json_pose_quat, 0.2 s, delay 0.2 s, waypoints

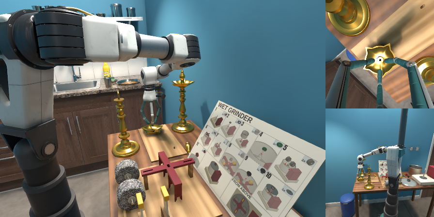R 572 -148 66, 0 0 -100, -86 51 0, 35, tips 0 -24 200, 20 12 199, -20 12 200. Base. Camera -297 -559 509, 87 34 -35, 34 -94 -5
{"arm": {"position": [0.572, -0.148, 0.066], "rotation": [0.001, 0.496, -0.869, -0.002], "gripper": 0.035, "thumb": [0.000, -0.024, 0.200], "index": [0.020, 0.012, 0.199], "middle": [-0.020, 0.012, 0.200]}, "base": [0.000, 0.000, 0.000]}

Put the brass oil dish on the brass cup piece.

{"arm": {"position": [0.571, -0.147, 0.033], "rotation": [0.002, 0.495, -0.869, 0.000], "middle": [-0.020, 0.012, 0.199]}}
